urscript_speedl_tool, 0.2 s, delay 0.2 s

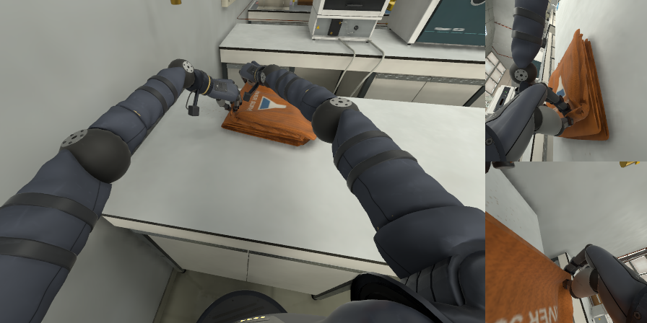R 24 373 800, 5 75 66, -70 -44 56, 0, tips 6 40 123, 17 53 125, 5 57 129, -13 47 122, -27 49 109. L -39 373 598, 12 87 49, -99 15 -4, 1, tips 14 -38 124, 21 -54 126, 9 -54 128, -13 -47 122, -28 -49 109. Base. Head -15 48. Camera 458, 0 74 67, 100 0 0

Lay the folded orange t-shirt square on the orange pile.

speedl(in_tool([0.025, 0.001, 0.027, -0.03, -0.02, 0.06]), a=5) # right
rq_move(255) # right
set_thumb([0.000, 0.000, 0.000]) # right
set_index([0.000, 0.000, 0.000]) # right
set_middle([0.000, 0.000, 0.000]) # right
set_ring([0.000, 0.000, 0.000]) # right
set_little([0.000, 0.000, 0.000]) # right
speedl(in_tool([0.011, 0.024, 0.032, 0.00, 0.00, 0.00]), a=5) # left
rq_move(255) # left
set_thumb([0.000, 0.000, 0.000]) # left
set_index([0.000, 0.000, 0.000]) # left
set_middle([0.000, 0.000, 0.000]) # left
set_ring([0.000, 0.000, 0.000]) # left
set_little([0.000, 0.000, 0.000]) # left
set_base([0.000, 0.000, 0.00])
set_head([0.00, 0.00])
